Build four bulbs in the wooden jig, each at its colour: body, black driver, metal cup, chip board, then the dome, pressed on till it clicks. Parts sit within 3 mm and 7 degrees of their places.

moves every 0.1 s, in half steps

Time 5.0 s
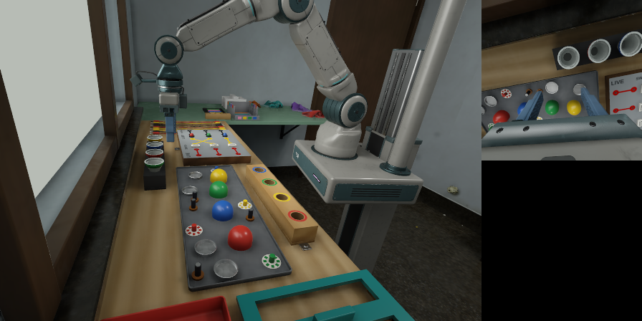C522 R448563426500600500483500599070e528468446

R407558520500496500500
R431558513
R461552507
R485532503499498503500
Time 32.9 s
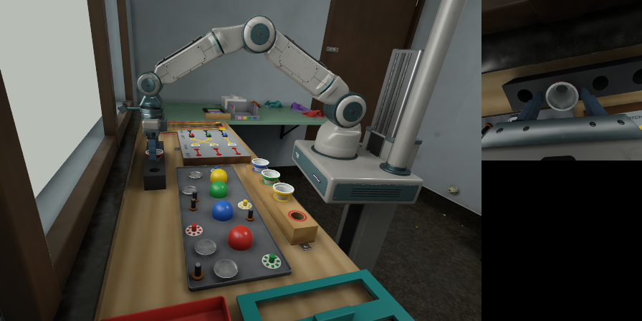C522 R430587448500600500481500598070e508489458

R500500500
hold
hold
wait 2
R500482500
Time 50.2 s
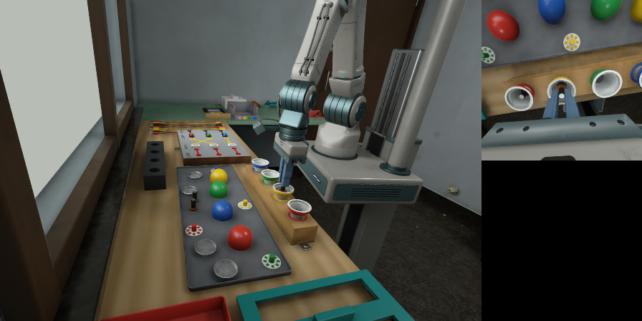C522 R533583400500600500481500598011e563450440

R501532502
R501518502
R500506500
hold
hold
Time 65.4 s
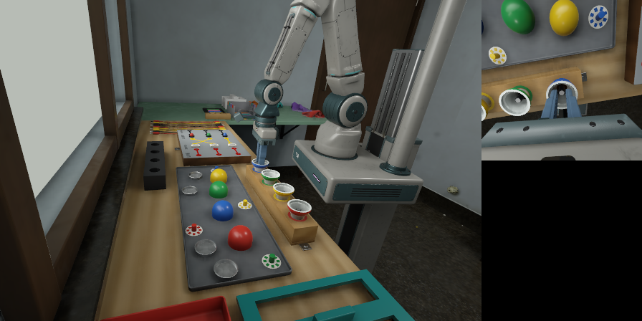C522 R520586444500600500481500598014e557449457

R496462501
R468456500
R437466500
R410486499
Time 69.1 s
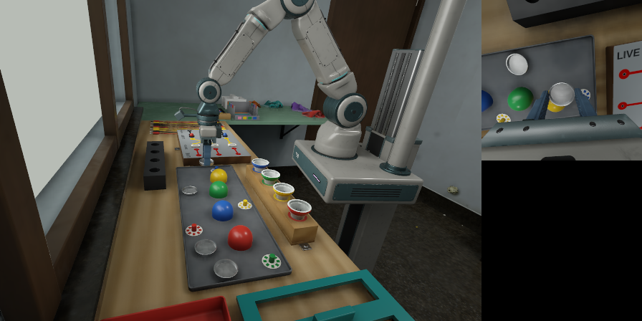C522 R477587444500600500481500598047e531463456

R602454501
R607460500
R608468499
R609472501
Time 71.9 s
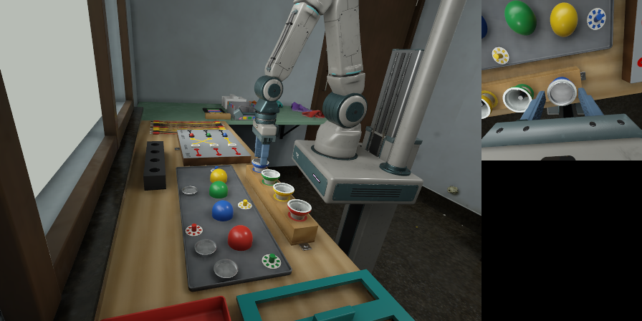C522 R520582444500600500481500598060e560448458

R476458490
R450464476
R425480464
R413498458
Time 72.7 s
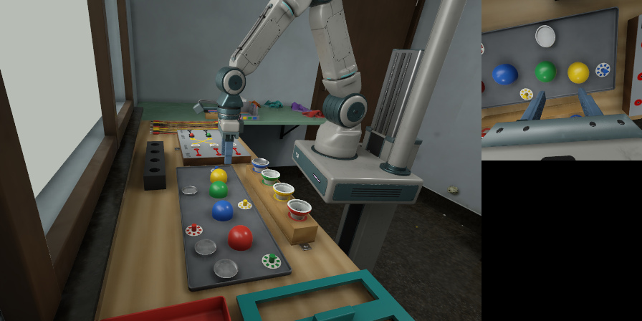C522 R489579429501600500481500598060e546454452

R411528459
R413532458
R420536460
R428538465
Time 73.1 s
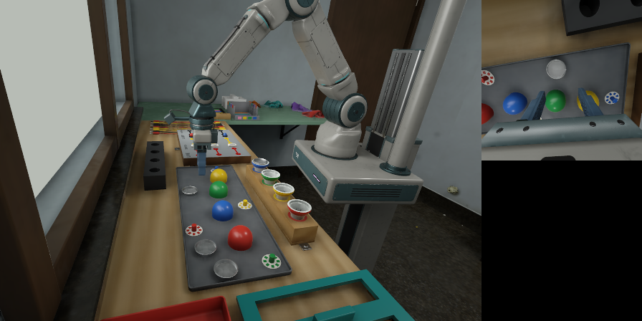C522 R472586421501600500481500598060e531465446

R447536476
R469532487
R487518495
hold
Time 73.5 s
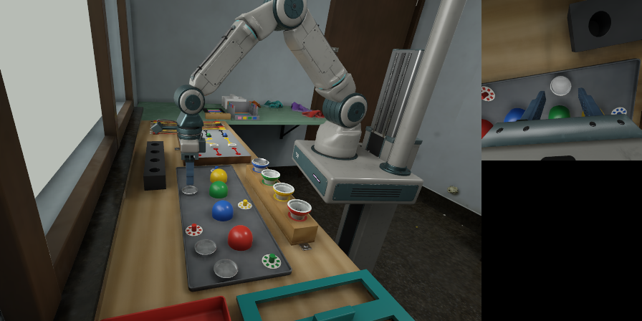C522 R465591418501600500481500598060e524473443

hold
hold
hold
R502526499
R503550498
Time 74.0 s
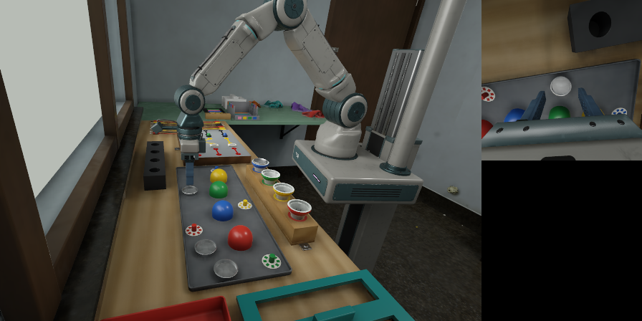C522 R466593418500600500481500598060e523473443

R501554497
R500538500
R501520502
hold
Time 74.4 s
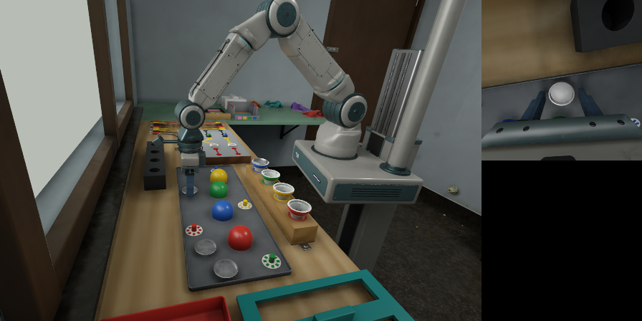C522 R466602418500600500481500598060e520478441

hold
R500500500500500500482
hold
hold
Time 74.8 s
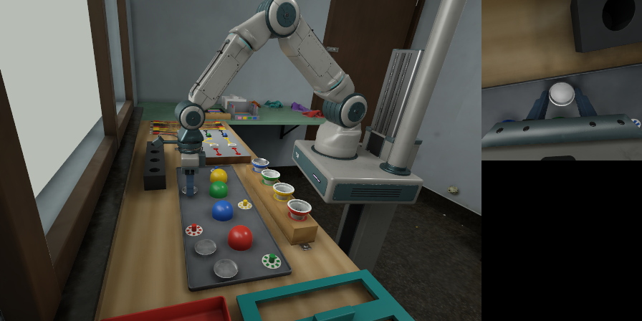C522 R466602418500600500481500598047e520478441

hold
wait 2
R500482500
R504464499
R520444501
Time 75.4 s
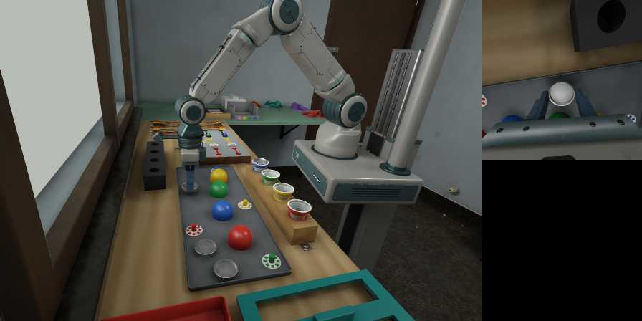C522 R466597418500600500481500598047e521476442

R544438504
R567438505
R585446507
R595456508
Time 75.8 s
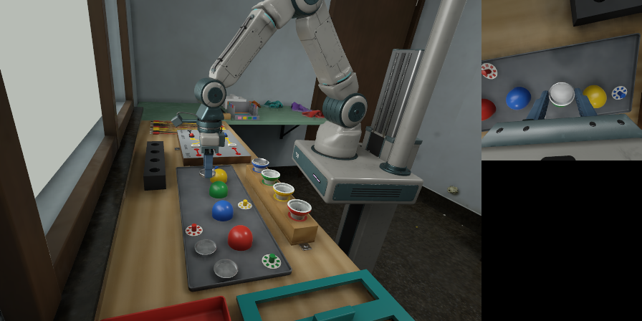C522 R481585419500600500481500598047e534464445

R599462507
R602468508
R602472508
R602478508
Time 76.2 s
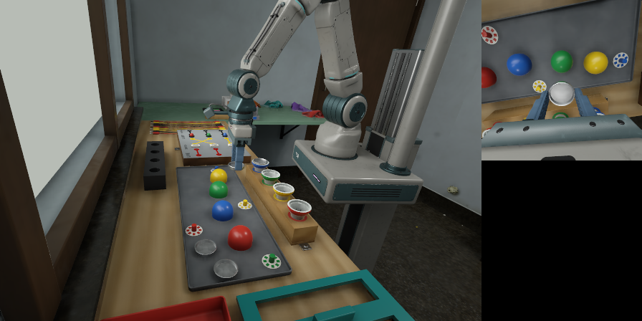C522 R503578420500600500481500598047e550453448

R603482510
R600490509
R595498508
R569510506
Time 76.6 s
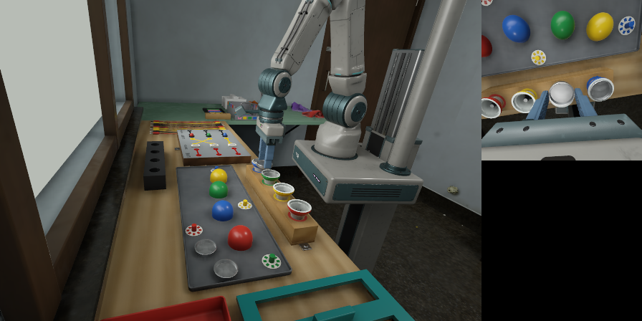C522 R523577422500600500481500598047e564447451

R544516504
R518512502
hold
R500500500
hold
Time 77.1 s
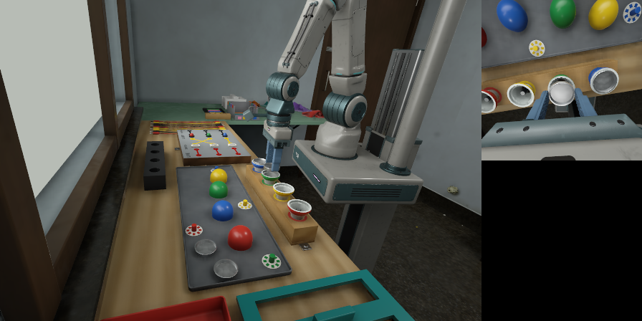C522 R527579422500600500481500598047e565447451

R500502500
R500512500
R500522500
R500524500
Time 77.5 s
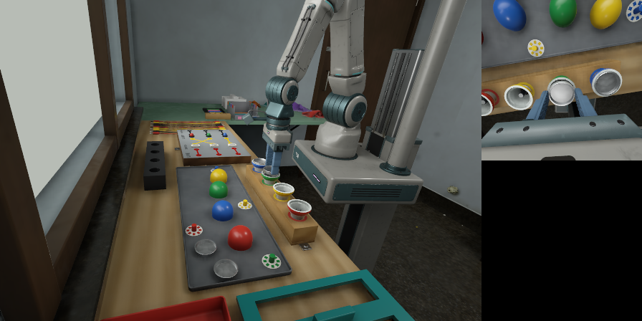C522 R527582422500600500481500598047e563448450

R500520500
R500512500
hold
hold
hold
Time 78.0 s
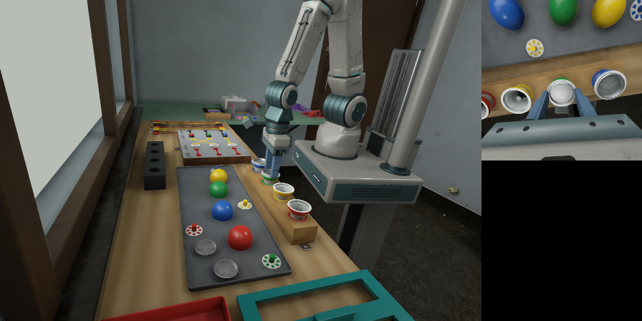C522 R527584422500600500481500598047e560449448

R500500500500500500512
hold
hold
hold
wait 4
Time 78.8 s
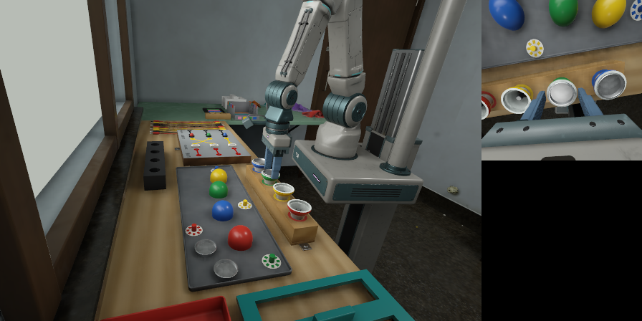C522 R527584422500600500481500598059e560449448

R500482500
R498466497
R485458474
R467464448
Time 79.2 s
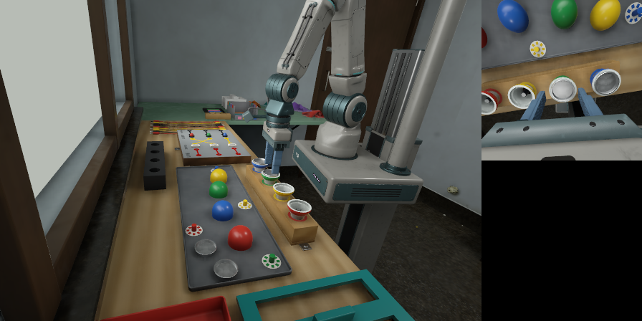C522 R526579420500600500481500598059e564447450

R451480424
R444494415500500500503
R443506408
R443510408
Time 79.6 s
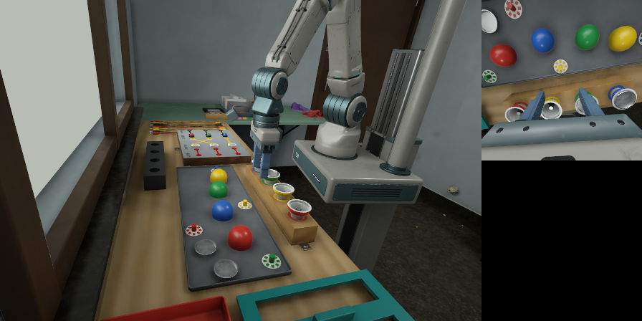C522 R515576403501600500481500598062e557452442

R443514408
R443516408
R444520410
R444524410
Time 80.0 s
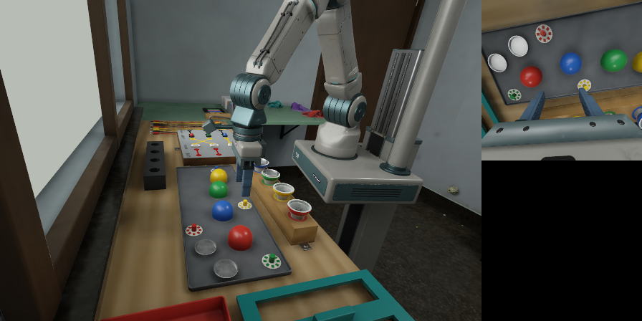C522 R503580384501600500481500598062e546461430

R445526412
R445528412e454564447
R447532415e456568450
R450538423e462570451
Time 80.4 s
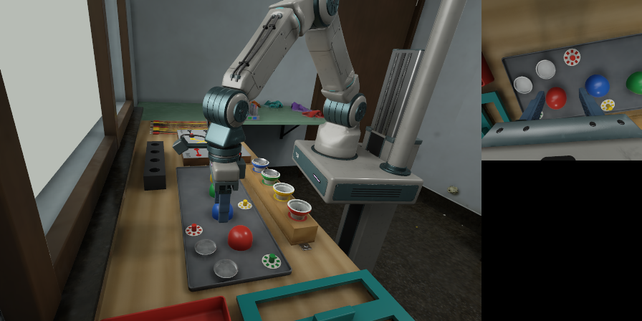C522 R491585366501600500481500598062e536474419

R465536444e473556460
R479530466e483538475
R491518487e492520488
Re498506497
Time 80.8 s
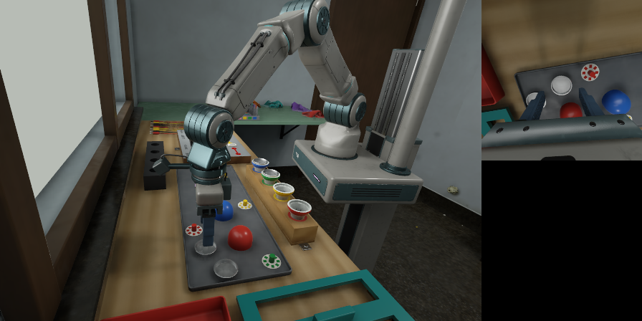C522 R486592357501600500481500598062e532484413

R500500500
hold
R500504500
R500524500
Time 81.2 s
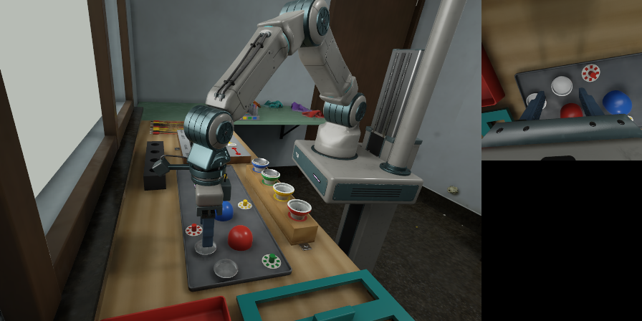C522 R486592357501600500481500598062e532484412

R500544500
R498548501
R500536500
R500518500
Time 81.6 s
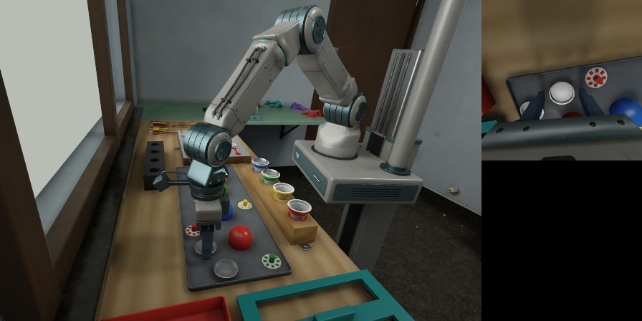C522 R485601357501600500481500598062e530488410

hold
hold
R501500502500500500480
hold
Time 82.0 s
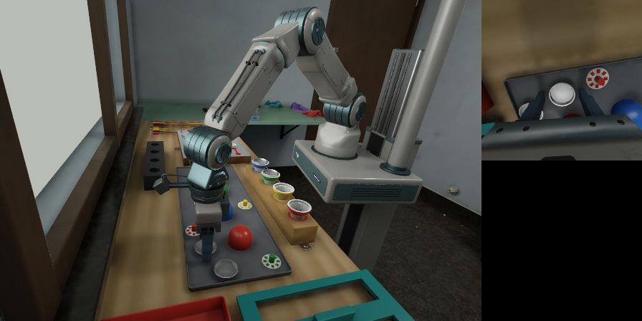C522 R486602357501600500481500598058e530489410

hold
hold
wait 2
R500482500
R503462501
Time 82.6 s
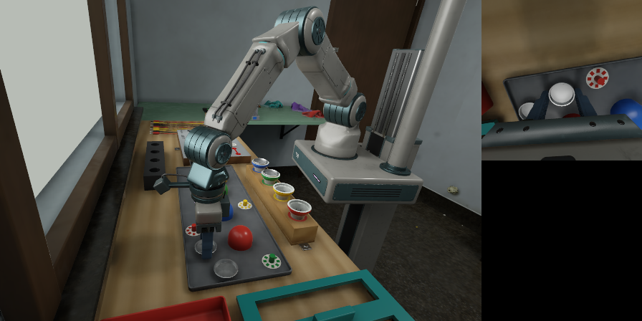C522 R486601357501600500481500598047e530488410

R516442506
R535434515
R557436524
R575444531
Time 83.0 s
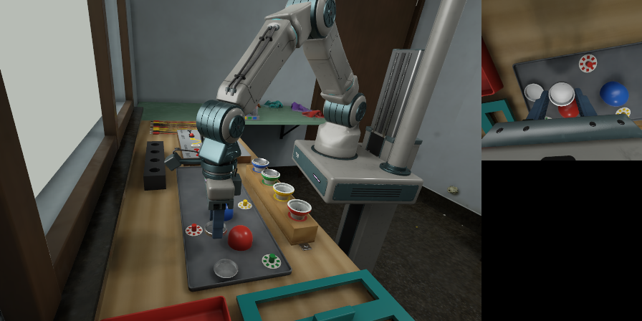C522 R492588360500600500481500598047e537477415

R584454535
R588460537
R591468537
R592472539
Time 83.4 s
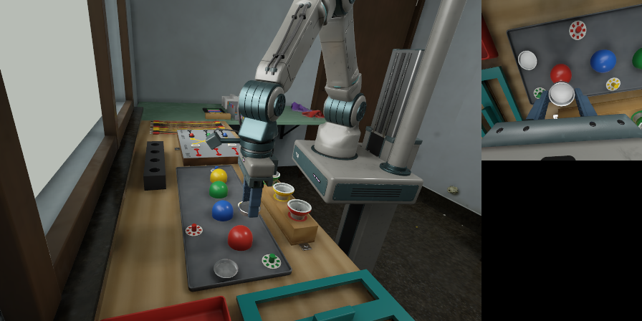C522 R511580367500600500481500598047e549464422

R595478540
R595484540
R591492537
R584500535
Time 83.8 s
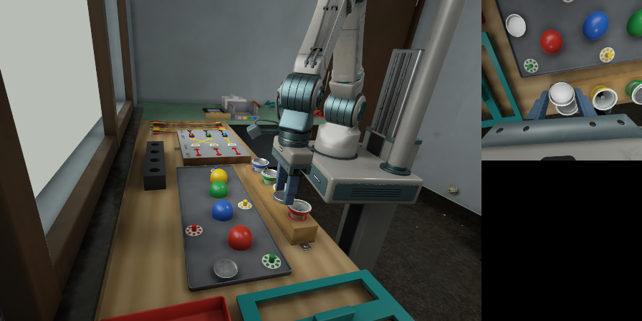C522 R530576375500600500481500598047e560455429

R563510525
R537518516
R514514507
R504506502500500500500
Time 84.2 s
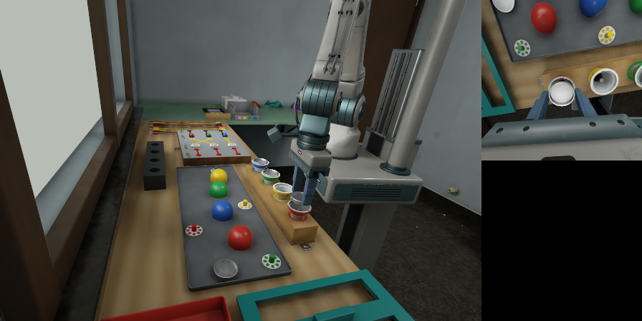C522 R540579379500600500481500598047e564453430

hold
hold
R500510500
R501522502
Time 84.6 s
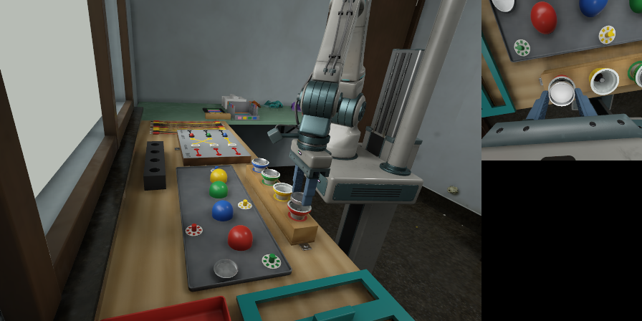C522 R540580379500600500481500598047e564453430

R501526502
R500522500
R500512500
hold
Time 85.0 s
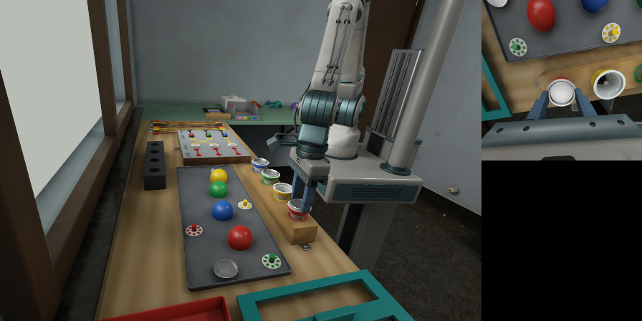C522 R540584379500600500481500598047e562455427

hold
hold
R500500500500500500512
hold
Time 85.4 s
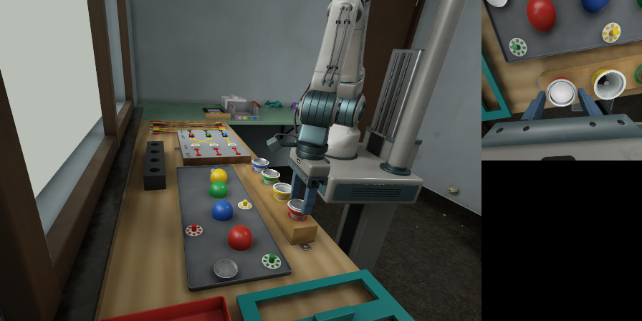C522 R540584379500600500481500598059e562455427

hold
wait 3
R500482500
R496466498500502500500
R485460488500510500500
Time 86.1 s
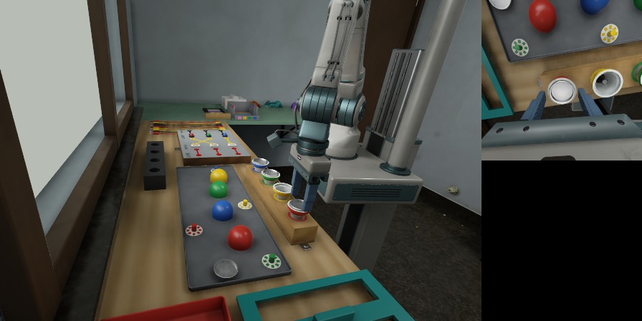C522 R540581379500600500481500598059e563454429

R473468478500520500500
R458482463500526500500
R451494456500530500503
R444504453500532500500
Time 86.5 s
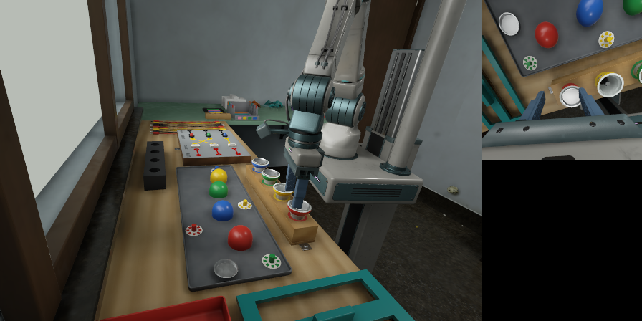C522 R532576372500600500498500600062e562456426

R443508452500534500500
R443512452501534502500
R446514452501534502500
R446516452498536501500
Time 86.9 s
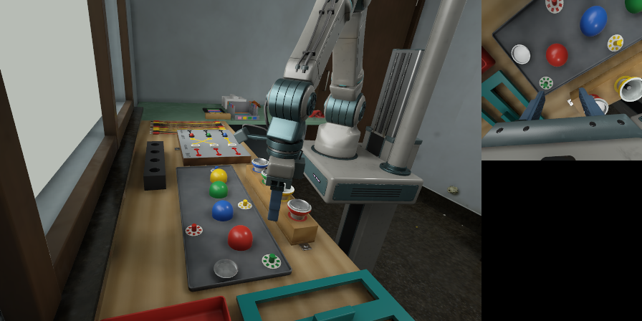C522 R520579362500600501523499597062e556463418

R446518452498536501500
R445520455498536501500
R447522454500536500500
R448526456500536500500
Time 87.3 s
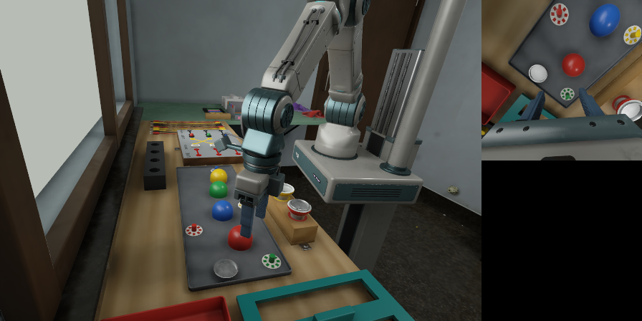C522 R509583352501600500548499588062e551472409

R449530457498534501500
R455530463498532501500
R465528470498530501500
R477526480501528502500
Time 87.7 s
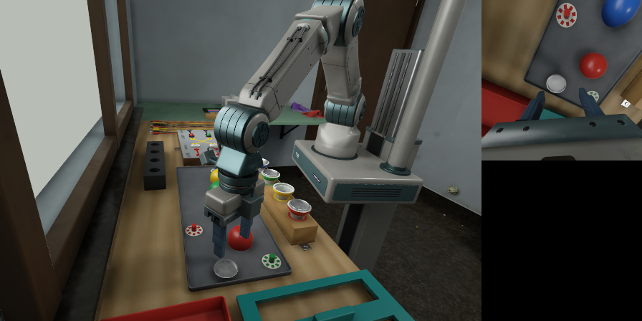C522 R499589344501600500567500574062e546483401

R488520489501524502500
R495512496498514501500
R500504500498506501500
hold
